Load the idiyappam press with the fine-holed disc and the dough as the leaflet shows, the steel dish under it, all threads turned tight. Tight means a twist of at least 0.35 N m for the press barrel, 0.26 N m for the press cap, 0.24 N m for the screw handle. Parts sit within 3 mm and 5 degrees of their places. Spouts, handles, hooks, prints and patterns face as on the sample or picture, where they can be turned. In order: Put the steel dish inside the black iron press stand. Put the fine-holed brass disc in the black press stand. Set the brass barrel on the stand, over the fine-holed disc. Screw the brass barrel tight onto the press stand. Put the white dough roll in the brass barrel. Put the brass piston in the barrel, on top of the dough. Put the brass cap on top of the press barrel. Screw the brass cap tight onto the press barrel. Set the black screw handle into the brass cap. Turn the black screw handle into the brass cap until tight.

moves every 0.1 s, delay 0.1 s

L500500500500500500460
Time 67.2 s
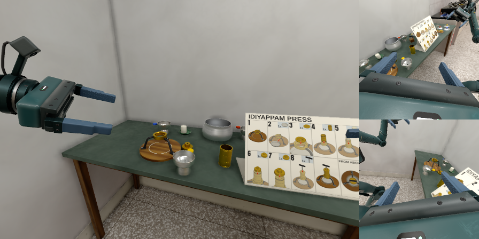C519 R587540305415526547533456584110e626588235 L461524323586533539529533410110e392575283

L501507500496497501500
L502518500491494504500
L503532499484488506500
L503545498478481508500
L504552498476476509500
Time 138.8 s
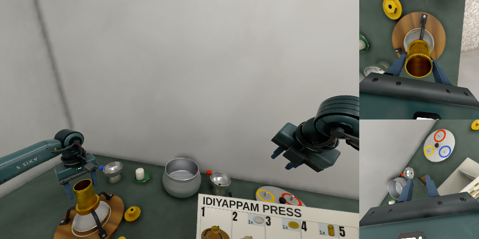C519 R577566337511582556562539432032e626555267 L408608348500600500451500413067e383560278

L500500500501445499500
L500500500501445500500
L500500500500445500500
L500500500501445499500
L500500500501445499500
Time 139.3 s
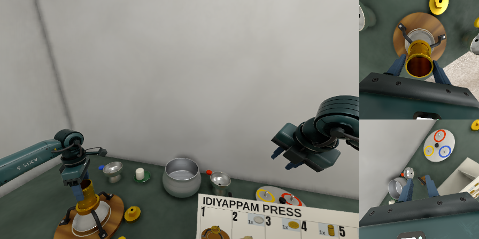C520 R577566337511582556562539432032e626555267 L408609348500600500550500414067e383561278

L500499500501444499500
L500500500500444500500
L500500500500445500500
L500500500501445499500
L500500500501445499500
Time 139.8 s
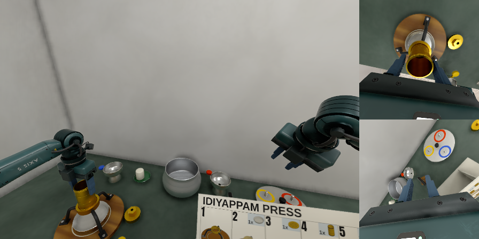C520 R577566337511582556562539432032e626555267 L408608348500600500600500500067e383563278

L500500500501445500500e500500500
L500500500500445500500
L500500500500445499500
L500500500501445499500
L500500500501445500500
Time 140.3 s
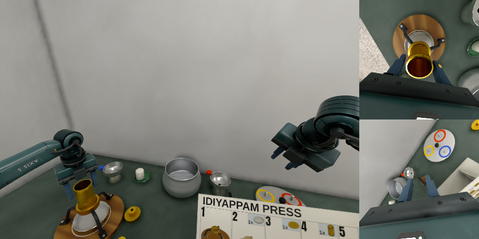C520 R577566337511582556562539432032e626555267 L408608348500600500550500586067e383564278

L500500500500446500500
L501500500500456499500
L500500500500468500500
L500500500500483500500
hold
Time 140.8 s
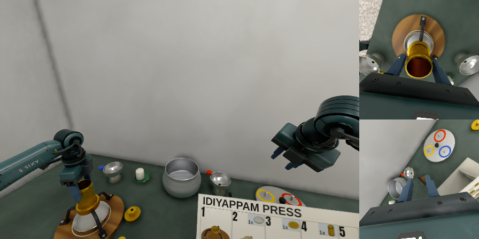C519 R577566337511582556562539432032e626555267 L408608348500600500482500598067e384565278

L500500500
L499500500500500500460
L500500500500500500460
L500500500500500500460
L500500500501500500490
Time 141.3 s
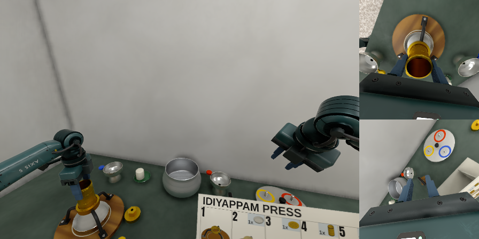C519 R577566337511582556562539432032e626555267 L408609348500600500482500598058e384565278

L500500500501502500490
L500500500500512500490
L500500500500524500500
L500500500500538500500
L500500500500549501500
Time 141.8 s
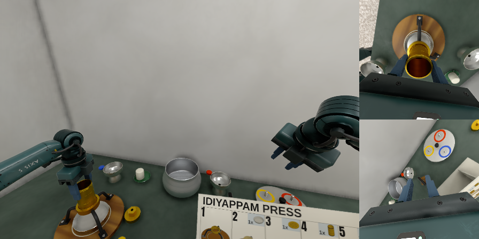C520 R577566337511582556562539432032e626555267 L408609348500600500516500599058e384565278

L500500500500554501500
L500500499500556501500
L500500499499556501500
L500500499499555502500
L499499499499555502500
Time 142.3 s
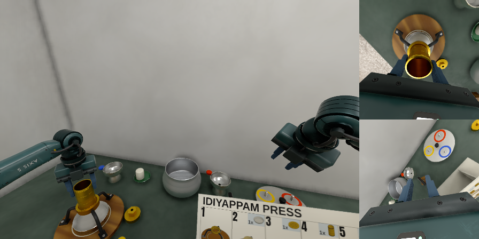C520 R578566337511582556562539432032e626555267 L409609348502600500593498536058e384563278

L499499498500555502500
L499499498500555502500
L498499498500556503500
L498499499500555503500
L498499499500555503500
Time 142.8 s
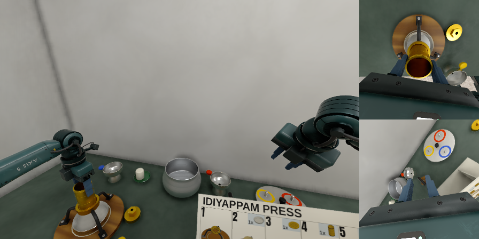C520 R577566337511582556562539431032e626555267 L409609348502600500578498438058e383562278

L497499499500555503500
L497499499501555503500
L497499499501555503500
L497499500501555503500
L497499500501555502500
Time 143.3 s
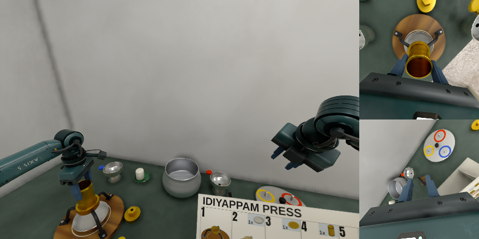C520 R577566337511582556562539432032e626555267 L409609348501600499486499401058e383561278

L497499500501555502500
L497499501501555501500
L497499501501553501500
L497499501501544501500
L497499501501532501500
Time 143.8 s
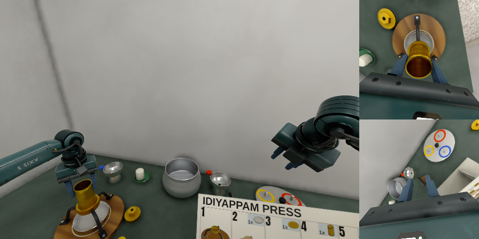C519 R577566337511582556562539432032e626555267 L409609347501600499410500456058e383561278

L498499501501517501500
hold
hold
L498499501501503501512
hold
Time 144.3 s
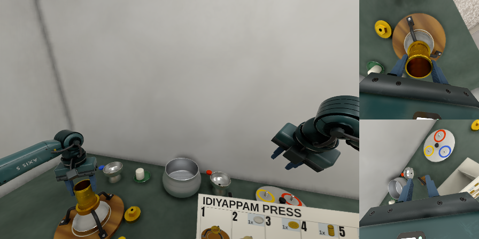C519 R577566337511582556562539432032e626555267 L409609348501600500405501468058e383560278

hold
hold
hold
hold
L500490500
L500478501500500500485
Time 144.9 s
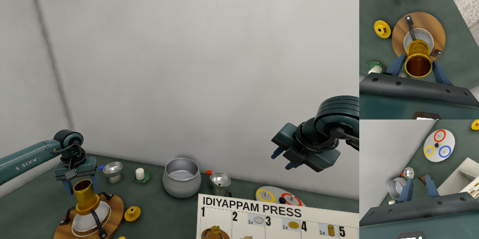C519 R577566337511582556562539432032e626555267 L408608348500600500405500470070e383560278

L502466502501496500500e501486503
L504462505502491499500e502484504
L507471513506480498500
L512488519509470497500
L515497522511466496500
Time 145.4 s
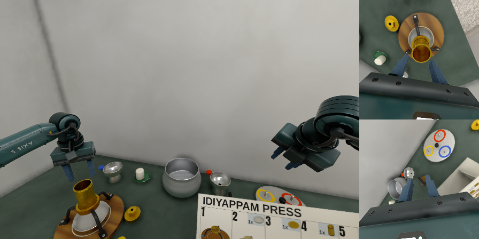C519 R577566337511582556562539432032e626555267 L411593352501600507414504450055e384554281

L515500522511466495500
L515500521511466493500
L515501521512466491500
L515503522511466490500
L515506522511467488500
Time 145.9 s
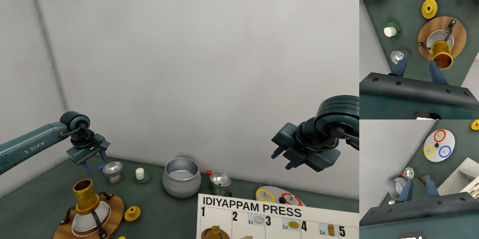C519 R577566337511582556562539432032e626555267 L419593364501596527463526411055e387557283

L515509521511467487500
L514512521511468485500
L515515521510469484500
L515518521510469483500
L515521521510470482500
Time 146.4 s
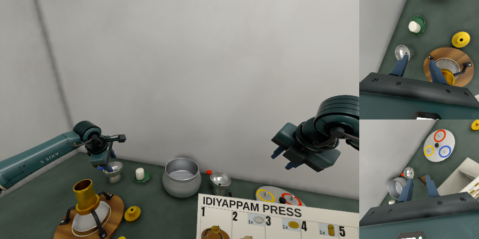C519 R577566337511582556562539432032e626555267 L427599376502589546528544415055e391564286

L515525521510471480500
L515528521510471479500
L515530521510472478500
L515531520510473477500
L515532520510474476500
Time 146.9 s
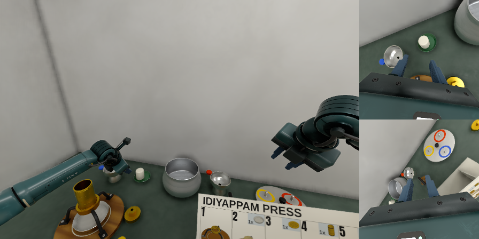C519 R577566337511582556562539432032e626555267 L434614387503577563582535454055e398578287

L514530520509476476500
L513528518508479477500e521523501
L510521513507484482500
L506513509505489488500
L503507504
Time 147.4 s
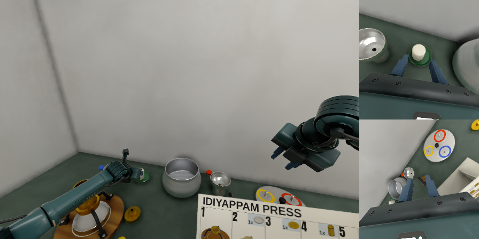C520 R577566337511582556562539432032e626555267 L441629397504565576600503493055e408590287

hold
L500500500500500500500
hold
L500500501
L498506507
L497513514
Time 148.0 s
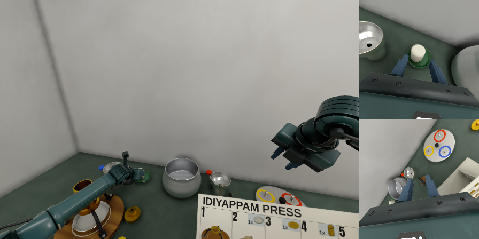C519 R577566337511582556562539432032e626555267 L441631399503564577600500496055e410590288

L498517519
L500518521
L500514518
L500511513
L500506508
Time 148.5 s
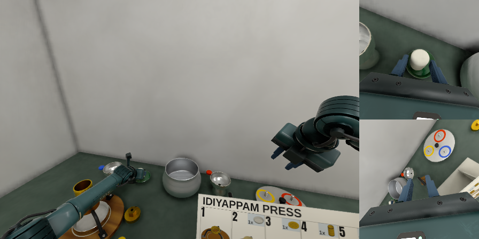C520 R577566337511582556562539432032e626555267 L440639408503564577600500496055e422588295

L500504504
hold
hold
L501500500500500500497
L500500500500500500496
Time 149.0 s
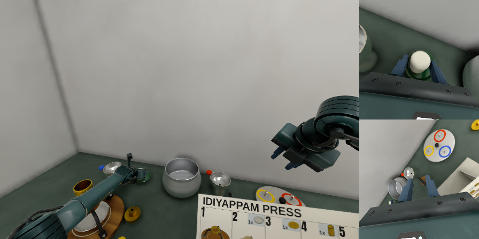C519 R577566337511582556562539432032e626555267 L440641409503564577600500496052e424588296

hold
L500500500500500500497
hold
L500500500500500500497
hold
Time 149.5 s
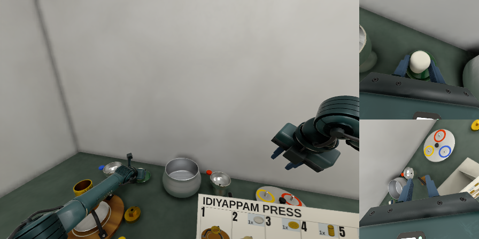C519 R577566337511582556562539432032e626555267 L440641409503564577600500496045e424588296

hold
L500500500500500500497
hold
L500500500500500500496
L500500500500500500509
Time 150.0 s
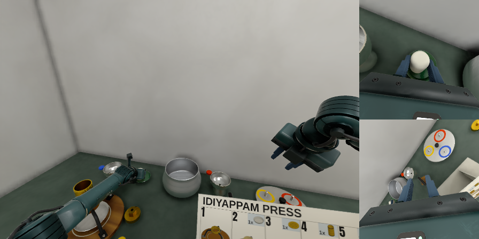C519 R577566337511582556562539432032e626555267 L440641409503564577600500496042e424588296

L500500500500500500497
hold
hold
L500500500500500500496
L500500500500500500509
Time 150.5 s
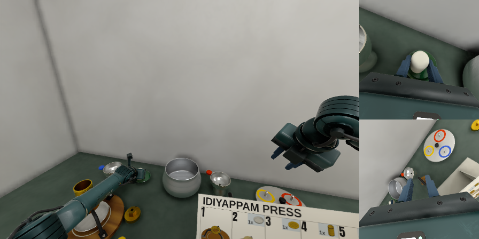C519 R577566337511582556562539432032e626555267 L440641409503564577600500496040e424588295

L500500500500500500497
L500500500500500500496
L500500500500500500509
L500500500500500500497
hold
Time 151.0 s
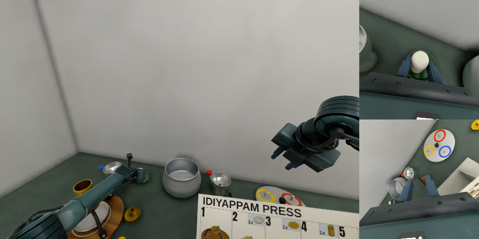C519 R577566337511582556562539432032e626555267 L440641409503564577600500496039e424588296

hold
L500499500500500500496
L500499500500500500509
L500499500500500500497
L500499500500500500496
L500499500500500500509
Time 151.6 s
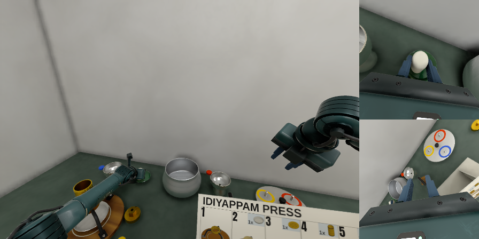C520 R577566337511582556562539432032e626555267 L440640409503564576600500496036e424587295

L500499500500500500497
hold
L500500500500500500509
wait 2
L501499500
L500498500
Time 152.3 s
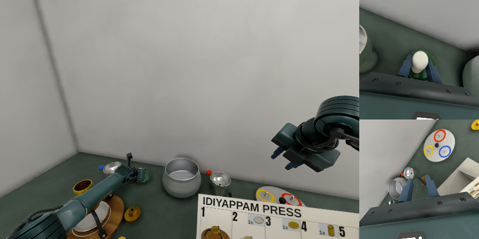C520 R577566337511582556562539432032e626555267 L440640409503564576600500496036e424587296

hold
hold
hold
L500490500
L500478499
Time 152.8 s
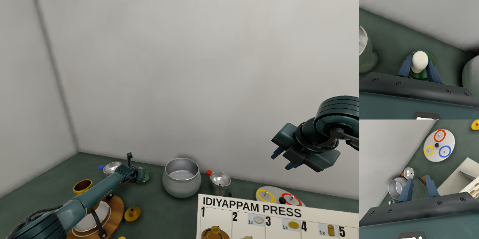C520 R577566337511582556562539432032e626555267 L440638409503564576600500496036e423587295

L497467494500499500500
L494463487500497500500
L490462477499495499500
L488464469499494499500
L486465466499493500500
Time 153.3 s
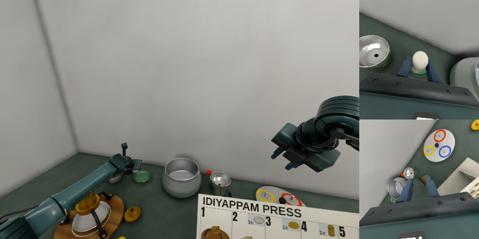C520 R577566337511582556562539432032e626555267 L437619400499565576600500502036e407585289

L485466466498493500500
L485466466498493499500
L486466466499493499500
L486466465499493500500e477487487
L485467464499492500500e478485487
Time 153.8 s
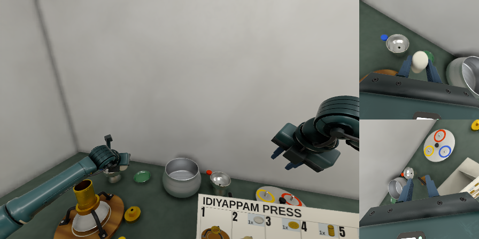C519 R578566337511582556562539432032e626555267 L429600381489567574599499515036e393580281

L483470462499490500500
L481476460499489500500
L479483457499487500500
L477490455500485500500
L477498456501483500500
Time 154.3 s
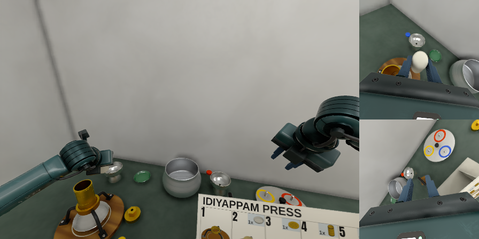C520 R577566337511582556562539432032e626555267 L419588358473567569593500536036e382575271

L478504459502483500500
L483506469502487501500
L488506479501491501500
L493504490500495500500
L498502497
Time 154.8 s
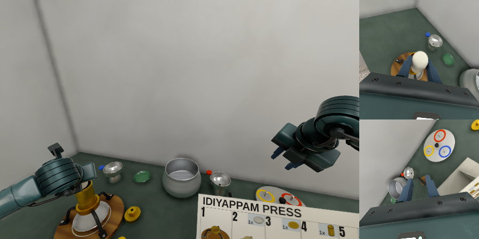C519 R577566337511582556562539432032e626555267 L411590343458564564584500555036e377575264

hold
L500500500500500500500
L499500502
L495503509
L491507515499500501500
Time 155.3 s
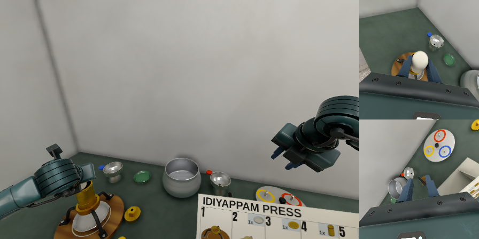C519 R577566337511582556562539432032e626555267 L410590344458564564583500555036e377575264

L491512514
L495515509
L498515504
L499513501
L500509500
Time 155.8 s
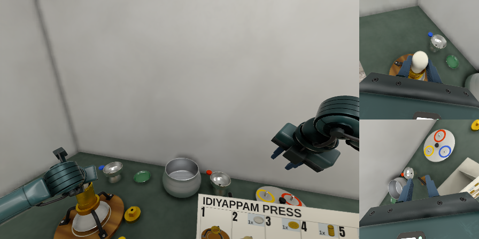C520 R577566337511582556562539432032e626555267 L407598349457565563583501555036e378577263

L500505499500500500517
hold
L500501500
hold
hold
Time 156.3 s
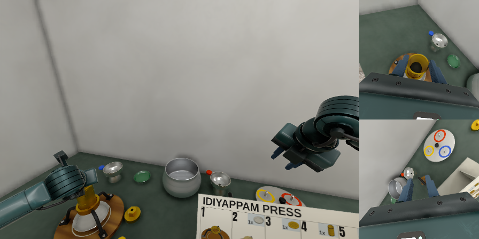C520 R577566337511582556562539432032e626555267 L407599349457565563583501555053e378578263

hold
R510500500498500500500 L505493494
R522501500496500501500 L510485488499501500500
R535503500493499502500 L518474487497505499500
R544506501491499501500 L525466490495508499500
R548510500490499501500 L530463495493512499500e509486523
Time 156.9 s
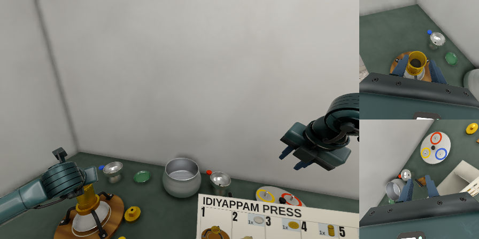C519 R589567337509586550562534429032e629554260 L413591344461567563586502551053e379575266

R549513500490499502500 L532461499491514498500e507477525
R549516499490499502500 L532461499491515498500e508470525
R547521498490499501500 L532461500493516498500e506466520
R544526498491499501500 L532461500494516498500e507466518
R542529497491500501500 L532461500494516498500e511464518
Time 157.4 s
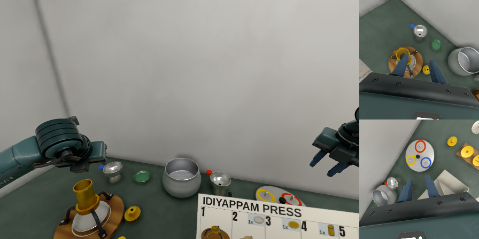C520 R615576337506595532562522425032e632554253 L431569343481577561597504525053e383559279

R540532497492500501500 L531462500495516498500e509465514
R537535497492499501500 L528465500496515498500e510472511
R534538496493499501500 L522474499497512498500e509482509
R531540496493499501500 L515482500499508498500e506488505
R528542495494500500500 L507491500e502492501
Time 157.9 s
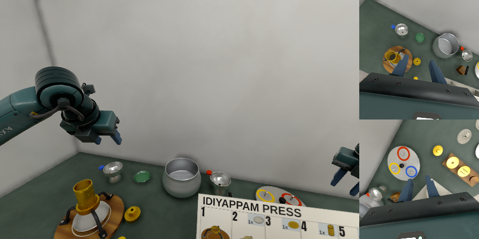C520 R636595334502598517563512423032e632557252 L446551343500582557600501498053e388546285

R526544495494500500500 L502498500
R526544496494499501500 L500500501500500500500
R526544496494499501500
R524543495495500501500
R522539496496500500500
